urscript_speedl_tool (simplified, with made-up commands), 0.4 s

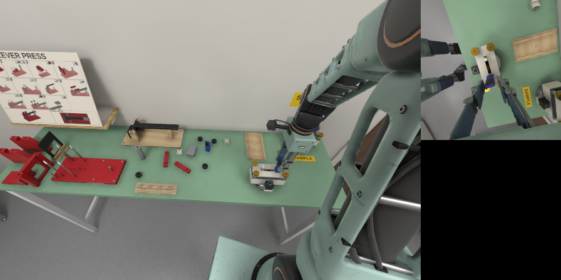R 261 555 355, -1 100 0, 6 0 100, 35. Base. Camera 712, 0 77 64, 100 0 0

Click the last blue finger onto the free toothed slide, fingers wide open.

speedl(in_tool([0.000, 0.000, -0.012, 0.00, 0.00, 0.00]), a=5)
rq_move(188)
set_base([0.000, 0.000, 0.000])
